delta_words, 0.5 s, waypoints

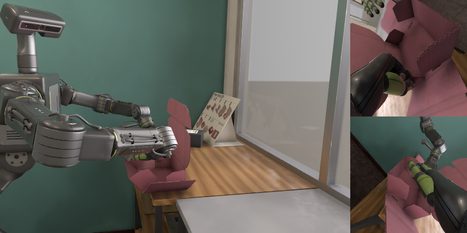R -71 359 935, 7 93 36, -42 -30 86, 30, tips 56 104 75, 27 144 96, 4 153 102, -18 144 98, -40 122 85. L -63 397 1215, 38 92 9, -25 1 97, 0, tips 17 -39 124, 19 -51 126, 6 -45 62, -10 -43 55, -22 -42 50. Base. Camera 444, 0 17 98, 100 -2 0

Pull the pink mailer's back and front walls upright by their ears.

R down 48 near 2 ccw 1 close 1t499500501i500500500m500500500r500501500l500500500 L down 4 tipaway 0t506482493i500517492m500500500r500500500l500500500 B500500500
